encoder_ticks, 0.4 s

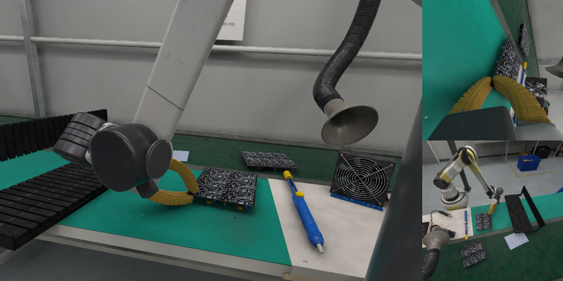R joints -73 56 155 -50 111 16, 342 390 19, 59 -55 -60, 44 -41 80, 3. Torso joints 27. Camera -120 290 282, 96 13 -26, 15 -99 6
1214,2680,3810,1475,3309,2235,3,27

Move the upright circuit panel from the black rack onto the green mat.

1216,2674,3809,1483,3304,2236,15,27
